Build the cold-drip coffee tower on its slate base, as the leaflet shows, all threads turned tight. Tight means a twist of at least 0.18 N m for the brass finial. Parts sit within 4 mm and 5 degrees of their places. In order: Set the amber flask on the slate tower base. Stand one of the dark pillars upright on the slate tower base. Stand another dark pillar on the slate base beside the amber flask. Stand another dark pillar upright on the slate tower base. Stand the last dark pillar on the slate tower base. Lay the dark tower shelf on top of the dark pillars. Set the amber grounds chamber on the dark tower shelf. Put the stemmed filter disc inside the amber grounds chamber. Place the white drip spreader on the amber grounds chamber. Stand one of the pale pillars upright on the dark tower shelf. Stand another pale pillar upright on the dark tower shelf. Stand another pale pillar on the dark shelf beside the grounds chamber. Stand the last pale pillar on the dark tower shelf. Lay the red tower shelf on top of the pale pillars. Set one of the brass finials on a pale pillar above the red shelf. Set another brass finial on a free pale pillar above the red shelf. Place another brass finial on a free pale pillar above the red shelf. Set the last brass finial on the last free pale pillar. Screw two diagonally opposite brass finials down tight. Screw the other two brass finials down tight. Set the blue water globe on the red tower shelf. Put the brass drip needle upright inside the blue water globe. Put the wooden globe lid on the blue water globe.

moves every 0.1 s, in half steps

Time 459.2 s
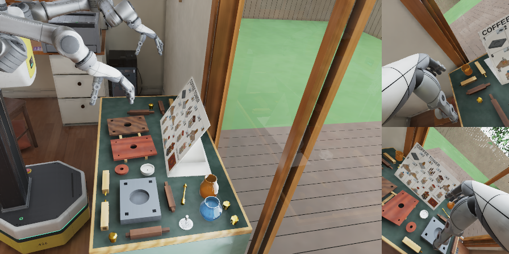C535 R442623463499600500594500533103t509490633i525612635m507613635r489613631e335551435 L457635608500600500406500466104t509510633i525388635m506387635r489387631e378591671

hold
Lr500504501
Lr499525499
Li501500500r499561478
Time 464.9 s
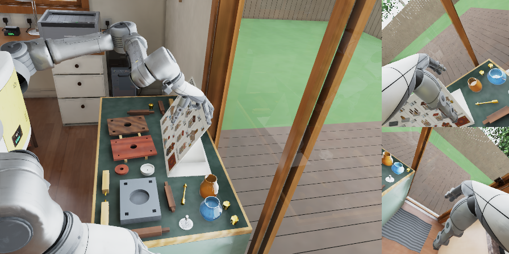C535 R476623315500600500598500520103t509490633i526612635m507613635r489544571e366551301 L511635456500600500402500479104t509510633i526388635m506387635r489457572e442591530

hold
hold
R508506520500498500500t501505501i500496501m500497500 L491506525t501495501i500504501m500503500
R521516545500494500500t501509501i500493501m500493500 L485514554t501491501i500508501m500507500
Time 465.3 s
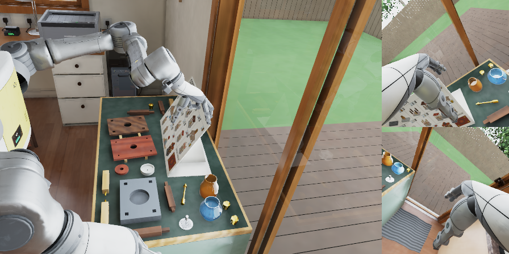C535 R477623316500600500598500521103t509491633i526611635m507612635r489544571e368551301 L511635458500600500402500479104t509509633i526389635m506388635r489457572e441592531

R536526575500488500500t502511500i500490500m500490500 L480526588t502489500i500510500m500510500
R548532594500484500500t502510500i500490500m500489500 L475532609t502490500i500510500m500511500
R556538605500480498500t502509500i500491499m500489500 L470538625t502491500i500509500m500511500e437520595
R559542610500478498500t501505500i500491500m500490500 L465540628t502491500i500510500m500511500e427520597
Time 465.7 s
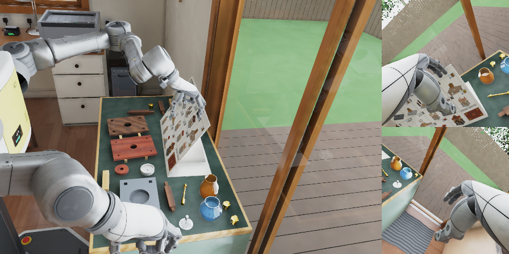C535 R487630334499600500595501531077t511505634i526598636m506599635r489544571e383557296 L506642479500600500402500479077t511495634i526402636m506401635r489457572e431596549

R559542610500476498500t501505500i500496500m500495500 L463538627500502500500t502490500i500510500m500510500e420518592
R562542607500474498500t501504500i500496500m500496500 L463536627500504500500t502489500i500510500m500510500
R564542607502472498500t500510500i500496500m500496500r500500499e649714480 L463536629499508496500t502490500i500510500m500511500
R565542611502470498500t500499500i500500499m500499500r501500500 L462538633498514491500t501491500i500506500m500510500
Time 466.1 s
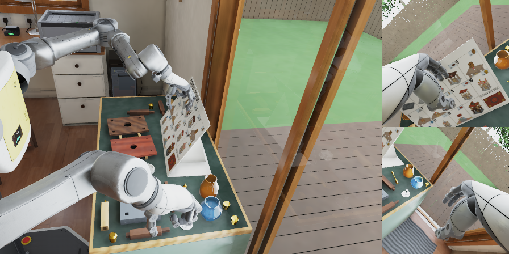C535 R500640355499600500588501548064t512511634i526591636m506592635r489544571e410593287 L499650505502600500402502483051t513483634i526415636m506415635r489457572e412600568

R563540619500468498500t500499500i500500499m501500500r501500500 L460538637498514489500t500492499i499505499m500505499r500500499
R563542621498468498500i500501500r500500501 L455538638500512488500t500502500i500502500m500501500r501500500
R564542617500468498500 L456534634507508487500t500501500i500503500m500502500e388502548
R562542613500468498500 L457534630513504486500t500498500i500502500e401496535
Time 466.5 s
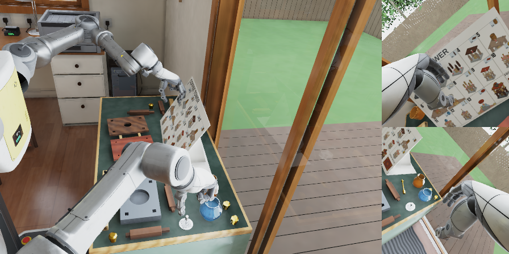C535 R514649380499600500575501567065t512510634i526592635m507591635r489544572e437617300 L491658534510599501401510492043t514479634i525420636m506420635r490457571e387602582

R560544613500468498500 L460534626519500488500t502479496i499510498m500509497r499500498e413494525
R558548614500468498500 L459536628524494491500t500499500i500501500m501500500r499500500
R551550617500470498500 L463534629531490496500t499504501
R545550618501470496500 L467532628536486503500m500496502
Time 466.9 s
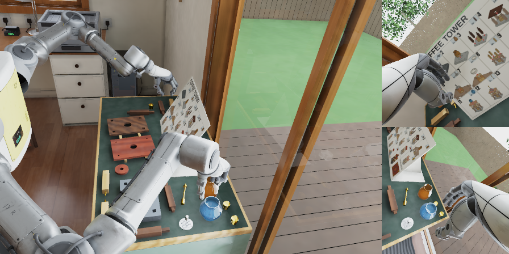C535 R527658404499600499558501582065t512510634i526591635m507591635r489544572e455628321 L484665561516597518402518492034t515473633i525423635m507423635r489457571e370601586

R537554618503472496500 L474538625541484510500
R529558616502474498500 L480548618544482515500
R518560618500476498500 L485574601547482522500
R511560617500478498500 L490598580544482525500e564558489
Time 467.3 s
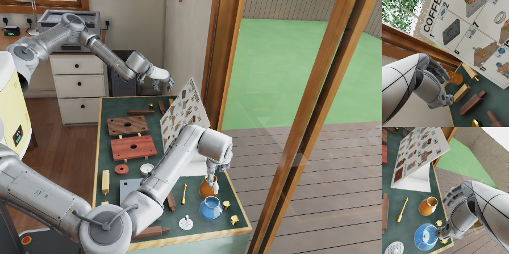C535 R533670429499600499541501591065t512510634i526591635m507591635r489544572e466634344 L479676587503588547402511484039t514477634i525422636m507422636r489457571e371606586

R506558601502482498500 L494608548536486524500
R502554578502488498500 L498598520529490520500
R500548547503494496500m499500500 L500580502520494514500
R500540518503496496500 L501554494511496506500
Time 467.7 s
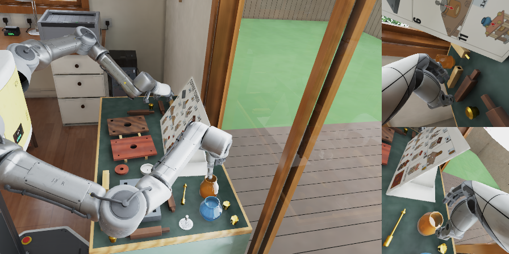C535 R534681448499600499531501595065t512510634i526591635m507591635r489544572e468639360 L477696596486576564402501478039t514477634i525422636m507422636r489457571e382619583

R498526502 L499528494
L499508496502500500500
hold
hold
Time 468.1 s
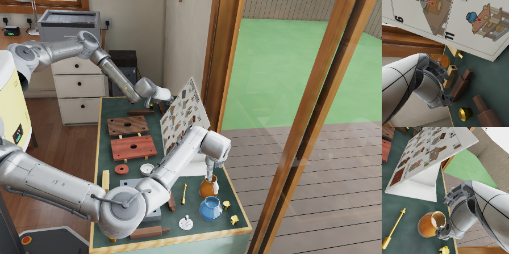C535 R534685448500600500530500595065t512510634i526591635m506591635r489544572e468640360 L477700595485574565403500478039t514477634i525422636m507422636r489457571e384622582

hold
hold
L497496495
R497496493 L497494495
hold
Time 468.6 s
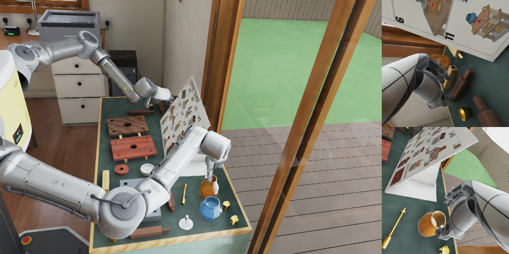C535 R534685448500600500530500595065t512510634i526591635m506591635r489544572e468640360 L477700595485574565403500478039t514477634i525422636m507422636r489457571e384622582

hold
hold
R498516498t500503500i500497500m500497500
R499532496t501505500i500495500m500495500
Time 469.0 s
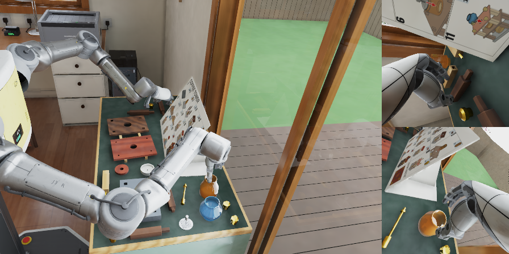C535 R534687447500600500530500595062t512512634i526590635m506590635r489544572e468641360 L477700595485574565403500478039t514477634i525422636m507422636r489457571e384622582

R499540496i500495500 L499496496
R499536496t501504500i500495500m500495500
R499528496t501504500i500495500m500495500
R499516496t501504500i500495500m500495500
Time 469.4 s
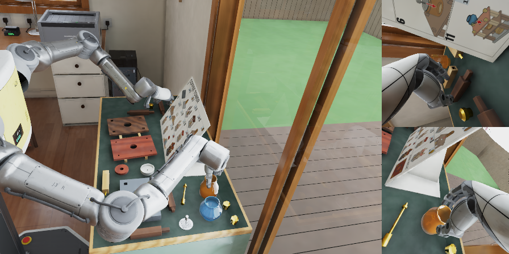C535 R535694447500600500530500595050t513517634i526583635m506583635r489544572e466645361 L477699595485574565403500478039t514477634i525422636m507422636r489457571e384622582

R498506498t501504500i500495500m500495500
Rt501504500i500495500m500495500
Rt501504500i500495500m500498500
Rt500499500i500495500m501501500
Rt500506499i500498499m500497499r500500499
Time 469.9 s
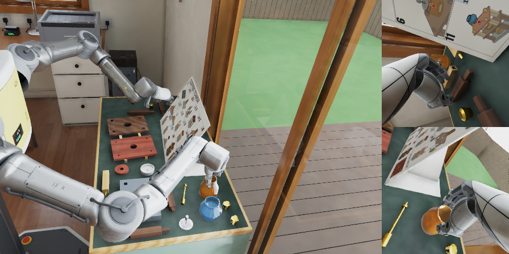C535 R535695447500600500530500595043t513520634i526578636m507580636r489544572e466645361 L477699595485574565403500478039t514477634i525422636m507422636r489457571e384622582

R498496498t501515498i499495499m500493498r500500497
R498488498t502522495i499492498m500490497
R495474497t501520496r500500497
R481458494500496500500t501520496i499489498m500489497r500500497
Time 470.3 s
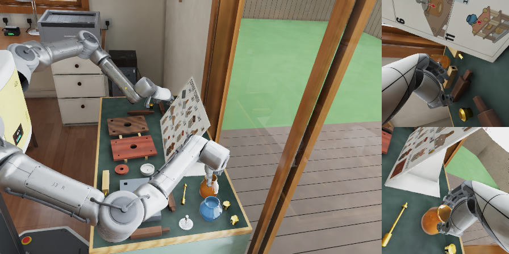C535 R535693447500600500530500595040t514522634i526578635m507579635r489544569e466644360 L478700595485574565403500478039t514477634i525422636m507422636r489457571e384622582

R463450490500488500500t501519496r500500497e505478475
R428452481500478500500t501519496r500500497 Le509500498
R397458473500468500500t501520496r500501497
R376468468500458502500t501520496r500501497 L498496498
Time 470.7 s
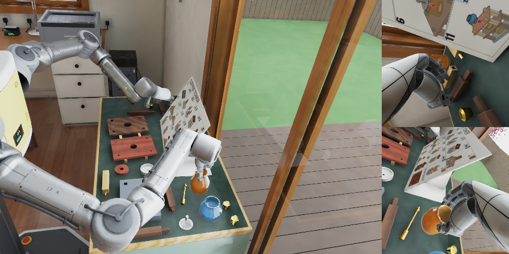C535 R521684444501600500517500599040t514522634i526577635m507579635r489544565e465642350 L477700595485574565403500478039t514477634i525422636m507422636r489457571e384621582

R368476467500454502500t501520496r500501497
R366482468500452502500t501520495r500501497
R366484468499450504500t501520495
R366488468499452504500t501520495r500501498
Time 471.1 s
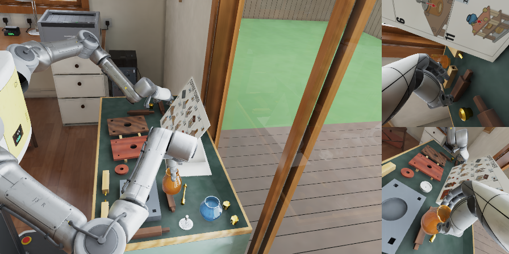C535 R494680438502600500483500599039t514522634i527577635m507578635r489546561e460641337 L477700595485574565403500478039t514477634i525422636m507422636r489457571e384621582

R370494467499456504500t501520496
R388508471499464504500t501520496
R413520478499474504500t501520496r500501500
R446532487500484502500t501520496
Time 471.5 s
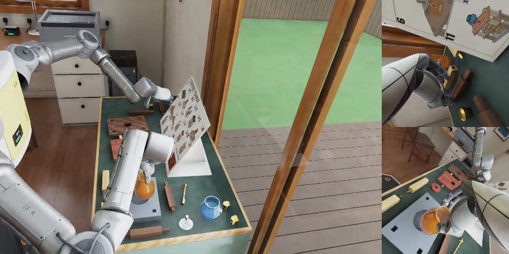C535 R471681432501600500459501591039t514522634i527577635m507578635r489546560e456643329 L477699595485574565403500478039t514477634i525422636m507422636r489457571e384621582

R473534492500492502500t501520496
R491522496t501520496
Rt501520496
Rt501520496
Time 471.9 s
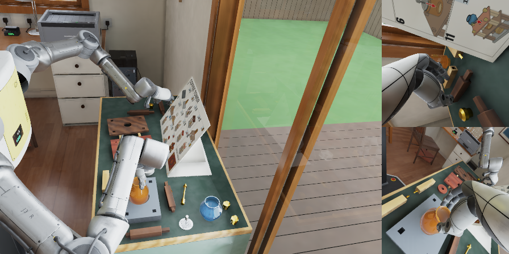C535 R468686431500600500455500590039t514522634i527577635m507578635r489547560e454645328 L478700595485574565403500478039t514477634i525422636m507422636r489457571e384621582

Rt501520496
Rt501520496
Rt501520496
R498498500t501520496i497490498
Rt501520496
R498498500t501520496
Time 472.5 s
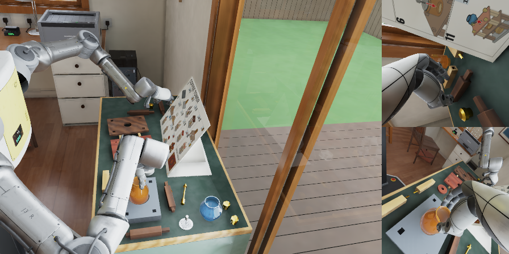C535 R468686432500600500455500589039t514522634i526577635m506578635r489547560e454645329 L477700595485574565403500478039t514477634i525422636m507422636r489457571e384621582

Rt501520495
Rt501520495
Rt501520495
R498498498502500500500t501520496
R500498498504500501500t501520496
R500500498506500501500t501520496
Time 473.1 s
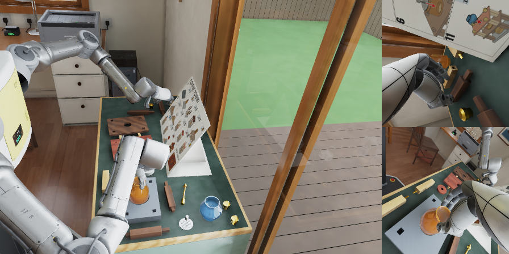C535 R469686432500600501455499589039t514522634i526577635m506578635r489547560e454646328 L477700595485574565403500478039t514477634i525422636m507422636r489457571e384621582

R500504498t501520496
R498508498t501520496
R498510498t501520496
R498510498t501520496
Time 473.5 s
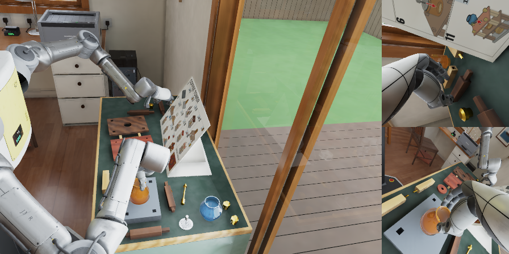C535 R469688432499600502455497589039t514522634i526577635m506578635r489547560e453647328 L477700595485574565403500478039t514477634i525422636m507422636r489457571e384621582

R498510498t501520496
R498510500t501520496
R498510500t501520496
R498506498t501520495
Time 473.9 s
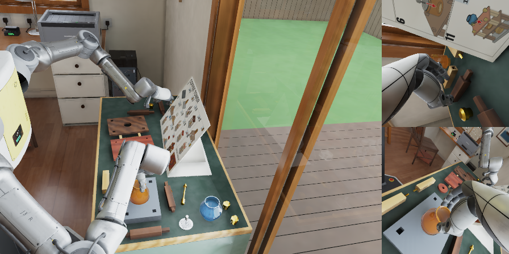C535 R469690432499600503455497589039t514522634i526578635m506578635r489547560e452648328 L477699595485574565403500478039t514477634i525422636m507422636r489457571e384621582

Rt501520495
Rt500520496
Rt500520496
Rt500520496
Rt500520496 L498508498
Rt500520496 L498524498
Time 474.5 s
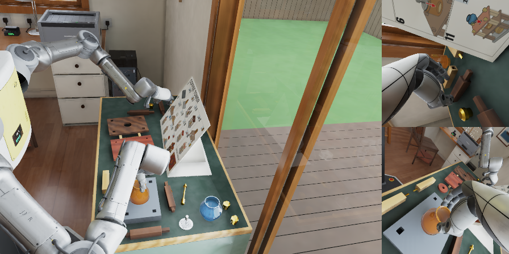C535 R469690432500600503455498589039t514522634i526578635m506578635r489547560e452648328 L477700595485574565403500478039t514477634i525422636m507422636r489457571e385622582

Rt500520496 L498534498
Rt500520496 L498536498
Rt500520496m501490498 L500530498
Rt500520496 L500522498
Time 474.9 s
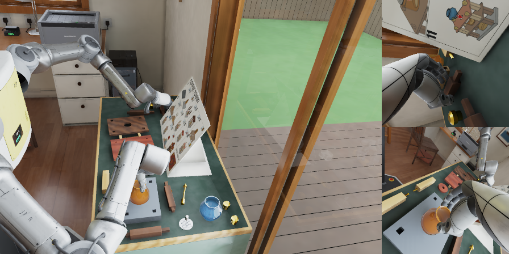C535 R469690432500600502455498589039t514522634i526578635m506578635r489547560e452648328 L478708595485574565403500477039t514477634i525422636m507422636r489457571e386627581

Rt500520496 L500512498
Rt500520495
Rt500520495 L498498498
Rt500520495
Rt500520495
Rt500520496
Rt500520496
Rt500520496 L498498500
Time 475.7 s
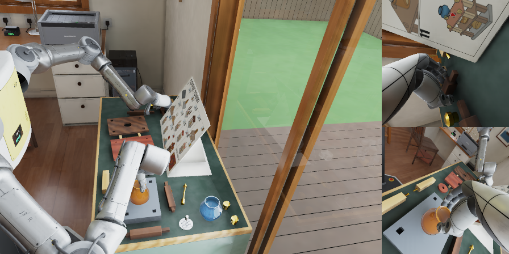C535 R469690432500600503455497589039t514522634i526577635m507578635r489547560e452648328 L478710595485574565403500478039t514477634i525422636m507422636r489457571e386628580

Rt500520495
Rt500520495 Li501500500
Rt500520496
Rt499520496
R498498498t499520496m500490497
Rt499520496 Li500499500
Rt499520495
Rt499520495
R498498498t499520495
Rt499520496
Rt499520496
Rt499520495
Rt499517497i499491498m500492498 Lt500499500i501500500m500501500
R498502500t500507499i499496499m500496499 Lt501495500i500504500m500505500
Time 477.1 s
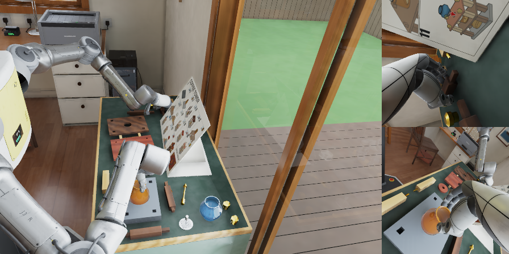C535 R469690431499600502455498589040t514522634i526577635m507578635r489547560e452648328 L478710595485574565403500478039t514477634i526422635m507422636r489457571e386628580

R498504500t500499500i500501500m501500500 L498498498i500505500m500505500
Rm500501500 Lt501495500i500505500m500505500
R498504498i500501500m500501500 Lt501496500i500505500m500505500
Rt500499500i500501500m500501500 Lt501496500i500505500m500505500
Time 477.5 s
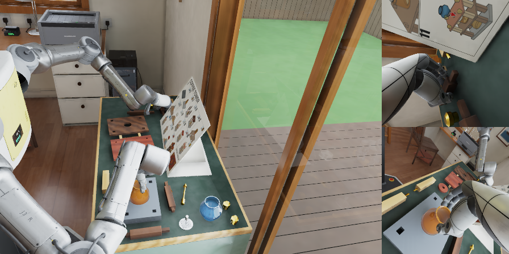C535 R469690432499600502455498589043t514520634i526579635m507580635r489547560e452648328 L478710595485574565403500478027t515471634i526427636m507428636r489457571e386628580

R498498498t500498500i500502500m500502500 L498500498t501496500i500505500m500506500
R498480500t499494500i499507500m500507500r500499502 Lt501496500i500505500m500506500
R498456498t499492500i499510500m500510500r500497506 Lt500501500i500506500m500500499
R511446476498502508500t499493500i500509500r500497507 Li500506500
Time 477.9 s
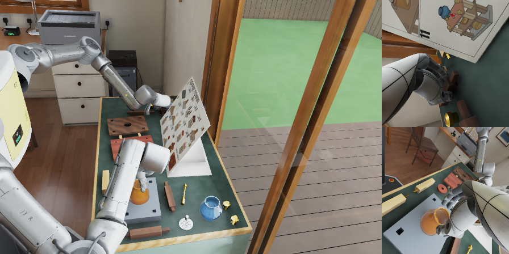C535 R469687432499600502455498589055t513515634i525586636m507587636r489545562e453646328 L478709595485574565403500478022t515470635i525432636m507432636r489457571e386628580

R525452446498506518500i500505500r500498507 Lt501488497i500505498m500507497r500500499
R544480415498512530500t500499500r500499505 Lt503473491i499510496m500514495r500500497
R556510395495518542500 Lt505462485i498515494m499518493
R562536386494520548500r500500502 L498490500t504464485i497516494r500500497
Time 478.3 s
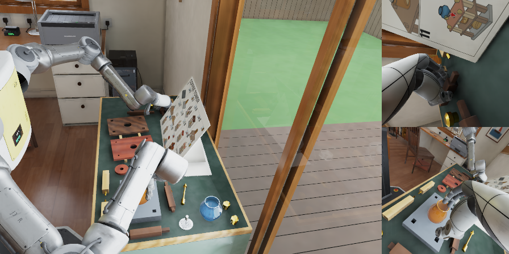C535 R476682416480598501464491593063t512511634i525591636m507590635r489543570e451641321 L478709595485574565403500478018t516468634i526433635m507433635r489457569e386628580

R560550390497518546500 L498476500t504465485m499518492r500500497
R547558410496514538500 L498454498t503471489i498514495m499515493r500500497
R531560437496510528500 L497432493t502475491i499511496m499513494r500499497
R515554466497506516500 L493406486498498502500t502475491r500499497
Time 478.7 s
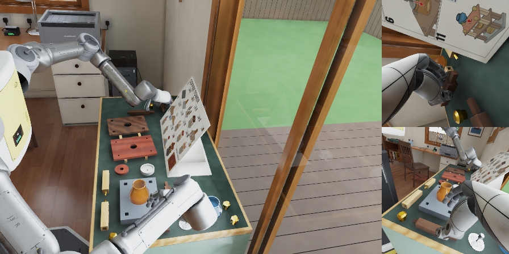C535 R486693398454589504478484596063t512511634i525591636m507590635r489543571e449644320 L478701594485574565403500478018t516467634i526433635m507433635r489456565e384623582

R504546489 L489384475493498505500t503473491i498512496m499514494r500499497e490432510
R498528500498500502500 L479380453487500512500t503470489i498514495m499516493r500499497e490422508
L473390431480500516500t504467486i497516494m499518492e495426503
R498502500 L466418407473500521500t504465485m499518491r500499498
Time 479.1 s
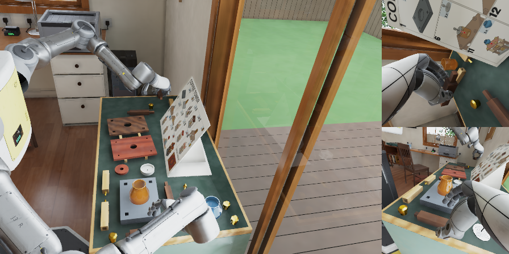C535 R486699397450587503479484597063t512511634i525591636m507590635r489543571e449647322 L474679585480579559403492478018t516467634i526433635m507433635r489455561e381609584

L460444390468502524500t504466485r500499499
L456468377465508530500t504466485r500499499
L459482373461512531500t504466486i498517494
L464490370457516532500t504466486m499519491
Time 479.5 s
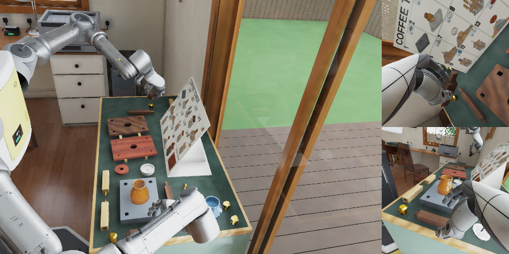C535 R486699397451587503479485597063t512511634i525591636m507590635r489543571e449647323 L465671561468586541405470488018t516467634i525433635m507433635r489454560e382602583

L467492371454520533500t504466486e538484485
L474492370450526533500t504466486
L478492367446530532500t503466486
L482494368444534531500t503466486
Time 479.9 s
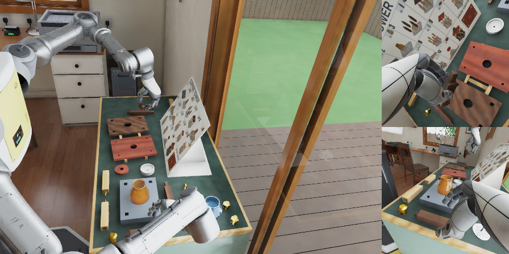C535 R486699396451587503479485597063t512511634i525591636m507590635r489543571e449648322 L459670533453586519415450518018t516467634i525433635m506433635r489454560e390600580

L486496369443536529500t503466486
L490500371444538525500t503466486
L492502372443540521500t503466486
L493506368443542517500t503466486
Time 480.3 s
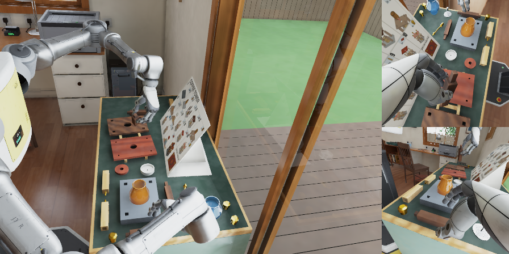C535 R486699396451587503479485597063t512511634i525591636m507590635r489543571e449648322 L456670506440580501436451559018t516467634i525433635m506433635r489454560e401607575

L493510366442542515500t503466486
L495516366444540513500t503466486e576582440
L497520365445538511500t503466486e576590428
L499524365447536508500t503466486e572592419
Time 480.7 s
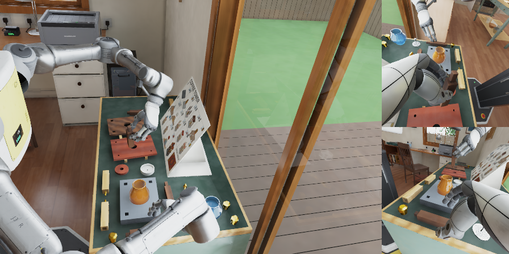C535 R486699396451587503479485597063t512511634i525591636m507590635r489543571e449647322 L455673478432573491462475589018t516467634i525433635m506433635r489454560e416622564

L499530365452532506500t503466486e566594409
L500526380465524503500t503466486
L498522402479512502500t503466486
L498524430490504500500t503466486
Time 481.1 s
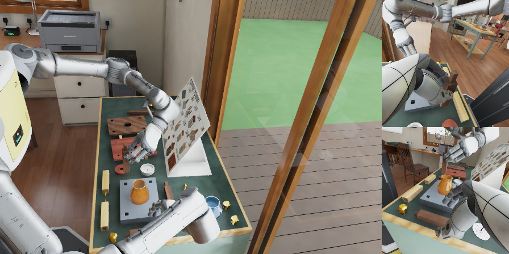C535 R486699396451587503479485597063t512511634i525591636m507590635r489543571e449647322 L455678453427567486480498598018t516467634i525433635m506433635r489454560e427637547

L499526457t502467486
L498518481t502467486
Lt502468487i498516494
Lt501476491i499511496m500515493
